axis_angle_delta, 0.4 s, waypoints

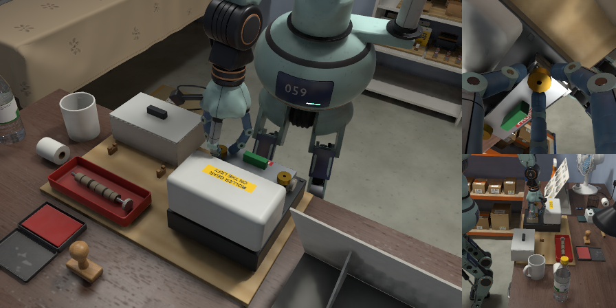R 395 -112 121, 9 -2 -100, -100 3 -9, 30, tips 0 -24 147, 20 11 147, -20 11 147. Base. Camera 997 74 648, -73 -20 -65, -30 95 5

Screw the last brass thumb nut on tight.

position: 0.0 0.0 0.6; rotation: -0.09 0.01 1.00 50.4; gripper: 3.0; thumb: 0.0 0.0 0.0; index: 0.0 0.0 -0.1; middle: 0.0 0.0 0.0
base: 0.0 0.0 0.0
